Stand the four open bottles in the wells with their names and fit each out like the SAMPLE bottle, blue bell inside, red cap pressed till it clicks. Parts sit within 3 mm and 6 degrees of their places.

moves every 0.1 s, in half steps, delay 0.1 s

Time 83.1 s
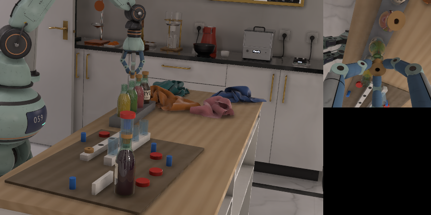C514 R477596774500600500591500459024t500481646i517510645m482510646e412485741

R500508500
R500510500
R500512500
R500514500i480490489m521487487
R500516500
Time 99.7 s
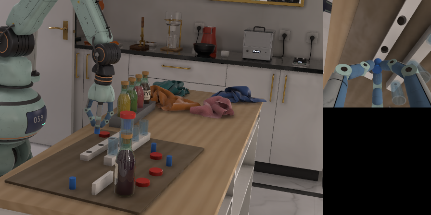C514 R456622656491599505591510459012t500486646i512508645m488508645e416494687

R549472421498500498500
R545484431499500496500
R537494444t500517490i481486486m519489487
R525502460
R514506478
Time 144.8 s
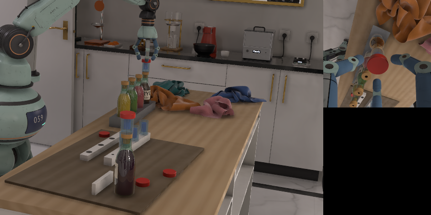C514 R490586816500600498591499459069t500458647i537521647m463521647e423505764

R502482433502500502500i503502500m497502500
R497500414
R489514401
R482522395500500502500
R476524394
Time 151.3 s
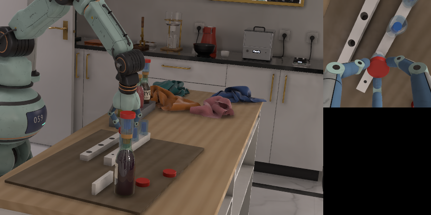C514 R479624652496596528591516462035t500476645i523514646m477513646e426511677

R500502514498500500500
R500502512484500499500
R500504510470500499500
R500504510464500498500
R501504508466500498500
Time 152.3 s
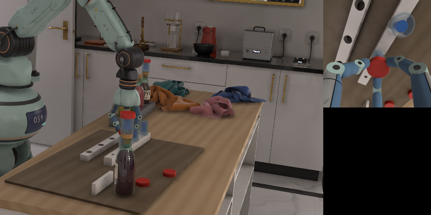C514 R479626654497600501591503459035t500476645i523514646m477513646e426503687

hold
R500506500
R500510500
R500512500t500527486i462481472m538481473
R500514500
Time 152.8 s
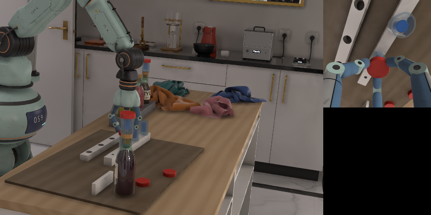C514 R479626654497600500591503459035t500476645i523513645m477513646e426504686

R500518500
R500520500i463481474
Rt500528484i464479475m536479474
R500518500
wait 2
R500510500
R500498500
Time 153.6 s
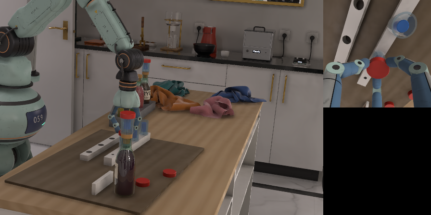C514 R479627654498600500591502459035t500476644i523513645m477513645e426504686

R500476500
R499450504
R499434516
R501434531
R500434555
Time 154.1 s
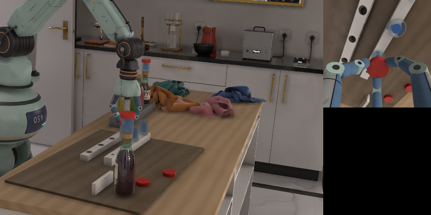C514 R479616656498600500591502459035t500476645i523513645m477513645e423499689

R503436576
R502446590
R502456600
R504464604
R504472604
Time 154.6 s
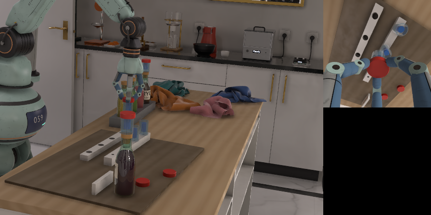C514 R479601679497600500591502459035t500476645i523513645m477513645e415488702

R503474608
R503474606
R503474606
R503474606
R503474608
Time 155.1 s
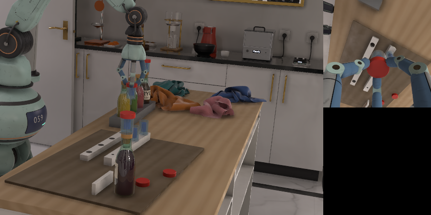C514 R480594708497600500591503459035t500476645i523513645m477513645e410483715

R503474606
R504474604
R503474606
R503474606
R505474607
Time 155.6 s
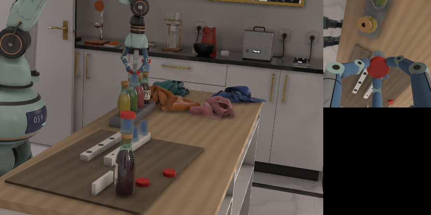C514 R481586738497600500591503459035t500476645i523513645m477513645e408481725

R506476605500500500500
R503476606
R503476608
R503478608
R504486604
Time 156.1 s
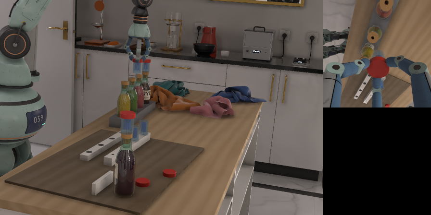C514 R482580767497600500591503459035t500476645i523513645m477513645e409483735

R505492607502500498500
R503496596
R502498578
R502504557
R501508539
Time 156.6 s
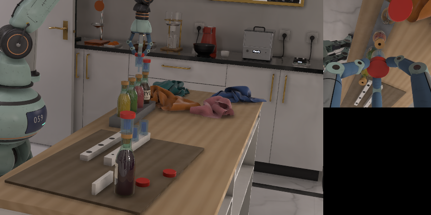C514 R483578793497600500591503459035t500476645i523513645m477513645e414488747

R501504518
hold
R500500498
hold
hold
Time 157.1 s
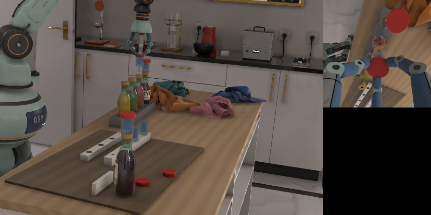C514 R483579796497600501591503459035t500476645i523513645m477513645e415490750

hold
R500502500
R502504500
R502508500
R500510500
R500510500
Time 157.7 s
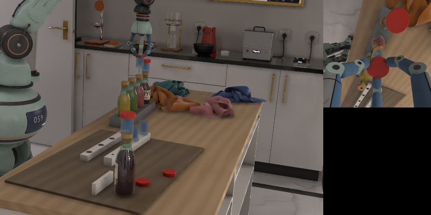C514 R483580796497600501591503459035t500476645i523513645m477513645e415491750

R500508500
R500510500
R500510500
R500510500
R500510500
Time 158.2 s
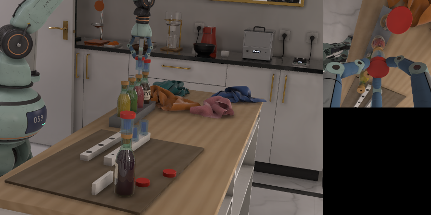C514 R483583796497600501591503459035t500476645i523513645m477513645e416491750

R500510500
R500510500
R500508500
R500510500
R500510500
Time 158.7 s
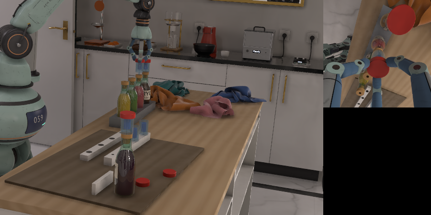C514 R483585796497600501591503459035t500476645i523513645m477513645e416492751

R500510500
R500510500
R500510500
R500508500
hold
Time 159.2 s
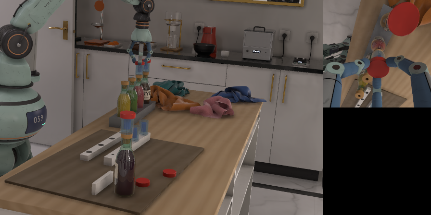C514 R483588796497600501591503459035t500476645i523513645m477513645e417492751

hold
Rt500521490i471483483m529483483
Rt500508497i489494496m511494496
Rt500499500i501500500m499500500
R500500500t500497500i502501500m498501500
R500494498t500496500i504502500m496502500
R501488494t500481501i515509500m485509500
R505476485t500475501i520512500m480512500
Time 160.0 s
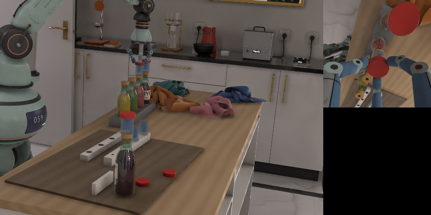C514 R483588796497600501591503459041t500473645i526515646m474514646e417492751

R509470471t500480501i516509500m484510500
R517476452t500491500i508505500m492505500
R524488433
R529498420
R532500410
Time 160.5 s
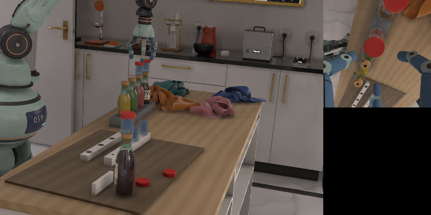C514 R486582785497600501591503459084t500450646i543525646m457525646e416490745

R530502410
R530504414
R526504425
R521502441
R516500458
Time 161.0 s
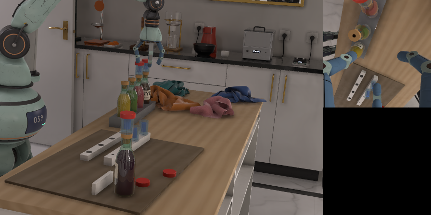C514 R495583762497600501591503459084t500450646i544525646m456525646e419489736

R509500471
R504502487
hold
R500500500
hold
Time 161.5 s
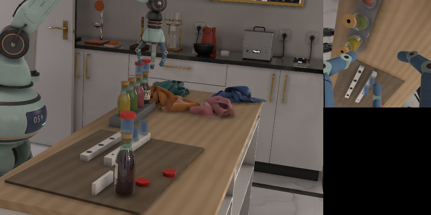C514 R497583755498600501591503459084t500450646i544525646m456525646e420490733

hold
B500497500
B500492500
B500487501
B501482501
B501477501
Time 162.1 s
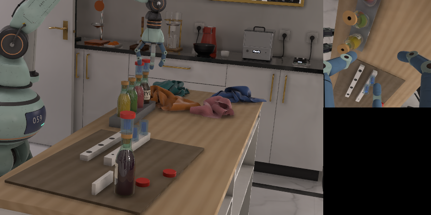C514 R496583753498600500591502459084t500450646i544525646m456525646e419490731

B501473502
B500469502
B500466502
B501465502
B501464502
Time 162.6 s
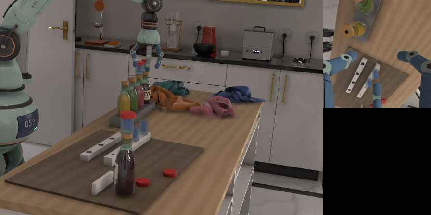C514 R492583739498600500591502460084t500450646i544525646m456525646e415490716

B501464502
B501464502
B501466502
B501468502
B501472502
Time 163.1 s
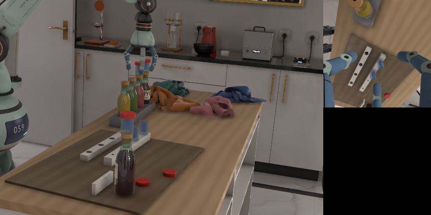C514 R487583721498600501592502460084t500450646i544525646m456525646e410490698

B500476501
B500480501
B500484501
B501489501
hold
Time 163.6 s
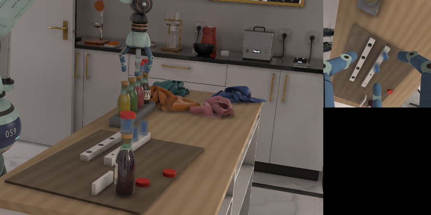C514 R483583709498600501592502461084t500450646i544525646m456525646e406490686

hold
hold
hold
hold
hold
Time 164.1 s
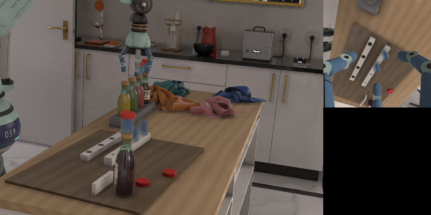C514 R483583709498600500592502461084t500450646i544525646m456525646e406490685

hold
R506510487500502500500
R512520468500506500500
R517530448500510498500
R523536437500514498500
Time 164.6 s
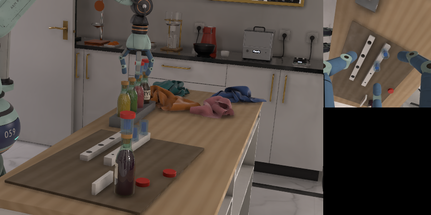C514 R484585705497600501591503459084t500450646i544525646m456525646e408490684

R527544428498516498500
R531548420498516498500
R531550416498516498500
R532550414499516496500
R531550416501516496500
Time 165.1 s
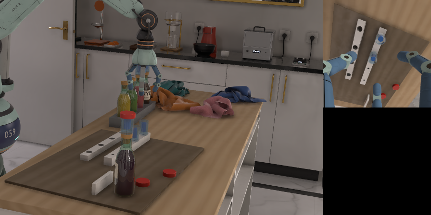C514 R492597685499600500584501446084t500450646i544525646m456525646e415496676

R531550418500516498500
R532552414498518498500
R531548416499518496500
R531548416499516496500
R531550416498516498500
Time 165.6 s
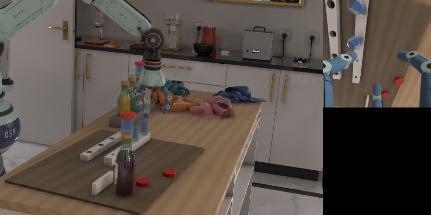C514 R501611662501600501574499433084t500450646i544525646m456525646e424506666

R531550418498516498500
R532552414501518496500
R532552414501518496500
R531550416499516496500
R533550417499516496500
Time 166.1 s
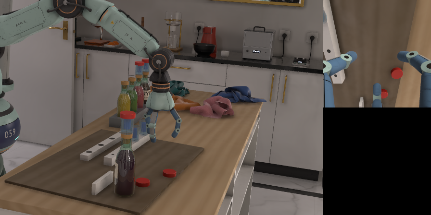C514 R509625638503600501563499422084t500450646i544525646m456525646e432521654

R531548420499516496500
R527542430500514498500
R522536443500512498500
R516526458498508498500
R511516472498506498500
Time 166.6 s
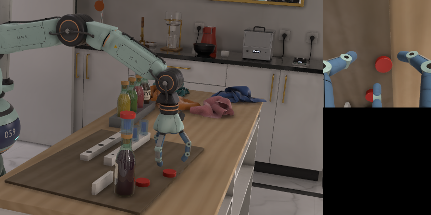C514 R517637618505600501552498414084t500450646i544525646m456525646e437542643

R506508487
hold
hold
hold
hold
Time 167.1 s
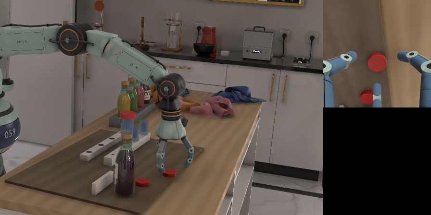C514 R518639615506600500549497413084t500450646i544525646m456525646e437547642

R498512498t500506500i495497500m505497500
R499522496t500512500i489494500m511494500
R498524498t500512500
R500520498t500512500i490494500m510494500
R500514500t500511500i490494500m510494500
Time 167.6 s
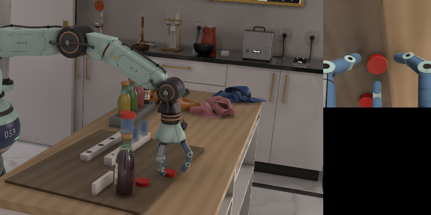C514 R518643614506600500549497413066t500460646i536521646m464521647e437550641

R500506500t500511500i490494500m510494500
R500502500t500510500i490494500m510494500
Rt500504499i495497499m505497498
Rt500514494i483490492m518490491
Rt500525487i470482481m531482480
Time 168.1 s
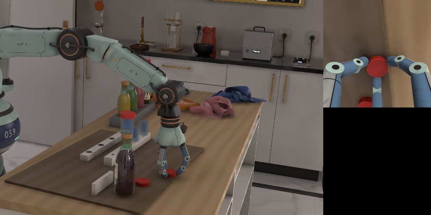C514 R518645614506600500549497413040t500473647i524514647m476514647e438551641

Rt500531483i464479474m537479474
Rm535480476
R500498500
R500492502
R497484504
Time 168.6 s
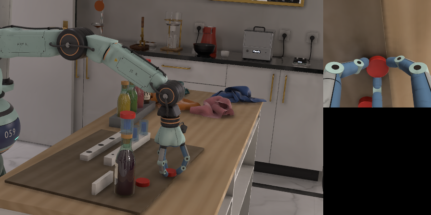C514 R518645614506600500549497413035t500475645i523514645m478513645e438551641

R491472515502500498500
R483466527504500499500
R471464548507500497500
R462468564509500497500
R454466575509500497500
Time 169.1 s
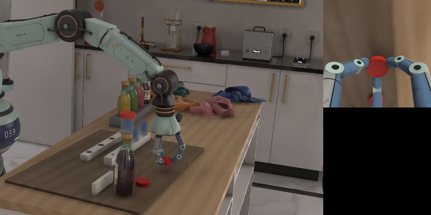C514 R513637622508600503549499413035t500475645i523514645m478513645e435537643

R451466581511500498500
R450464585511500496500
R451466583511500496500
R450466585511498498500
R448466584513498498500i465478474
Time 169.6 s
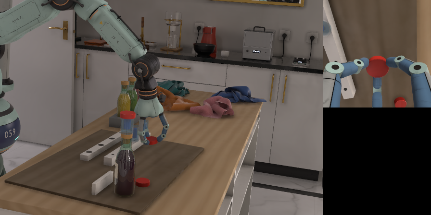C514 R500627644512599512549504413035t500475645i523514645m478513645e427514652

R448468584513500498500
R453472581511500498500
R458482574511500498500
R465494561509500497500
R474504542506500499500
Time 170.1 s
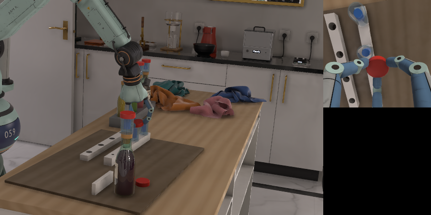C514 R487620666515597521549511414035t500475645i523514645m478513645e417499661

R483508527506498499500
R492506513
hold
hold
hold
R502510500
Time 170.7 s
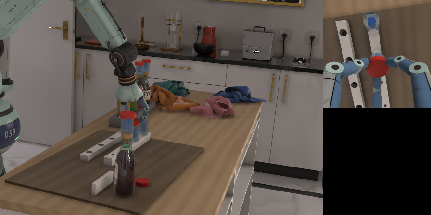C514 R484621671516596524550513415035t500475645i523514645m478513645e415497663

R502516500i465478474m533480477
R502514502
R503506505
R506504509
R506502513498500502500
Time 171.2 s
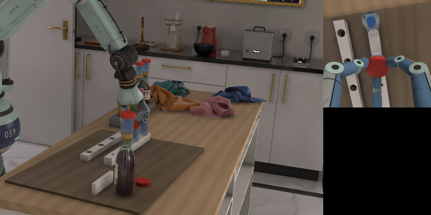C514 R485624672516596524550513414035t500475645i523513645m478513645e417499663

R506502511486500508500
R504504509475500514500
R505504507469500515500
R505504505469502515500
R502504500480502509500
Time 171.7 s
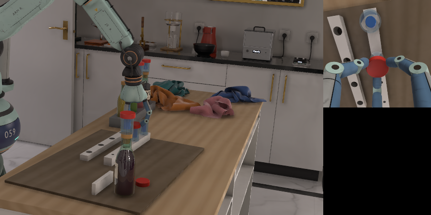C514 R486625674506600506550502413035t500475645i523513645m478513645e420501669

R499504496
R497502495
hold
hold
hold
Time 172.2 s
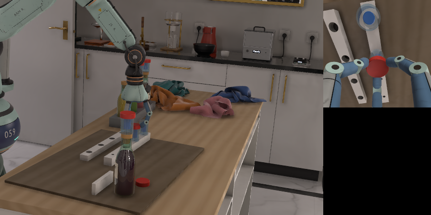C514 R486626674504600501549499413035t500475645i523513645m478513645e421502671

R500506500
R500510500i465477474m533481478
R500512500
R500516500
R500518500
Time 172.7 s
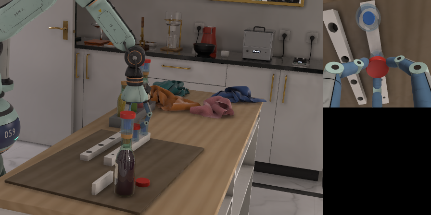C514 R486627674504600501549499413035t500475645i523513645m478513645e421503671

R500520500
Ri465479476m535480476
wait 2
R500510500
R500500500
R500482500
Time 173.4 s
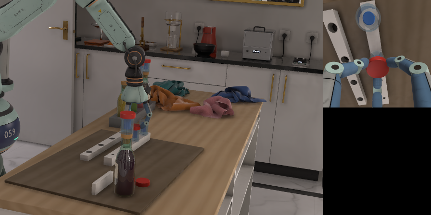C514 R486627674504600501549499413035t500475645i523514645m478513645e422503671

R500458500
R499442508500498500500
R494440521500494500500
R490448543500490502500
R487454563500486502500
